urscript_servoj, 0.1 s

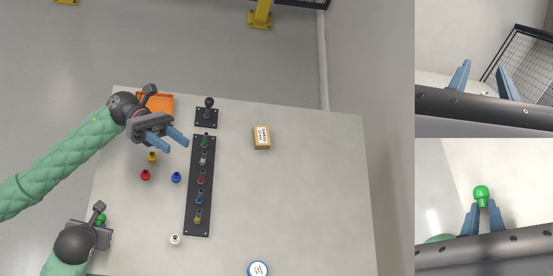R joints 45 11 -56 98 -129 79 -9, 741 204 15, 16 53 -83, 96 -29 0, 17. L joints 35 0 21 92 -93 68 -38, 935 292 294, 59 -73 36, -81 -48 35, 46. Torso joints 696. Camera 858 -326 1350, 12 51 -85, 99 -7 10
servoj([0.7863, 0.1984, -0.9705, 1.7127, -2.2542, 1.3738, -0.1596]) # right
rq_move(215) # right
servoj([0.6189, 0.0075, 0.3715, 1.6056, -1.6267, 1.1915, -0.6649]) # left
rq_move(149) # left
set_torso([0.696])

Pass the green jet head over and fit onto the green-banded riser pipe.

servoj([0.7922, 0.1977, -0.9687, 1.7154, -2.2493, 1.3769, -0.1610]) # right
rq_move(255) # right
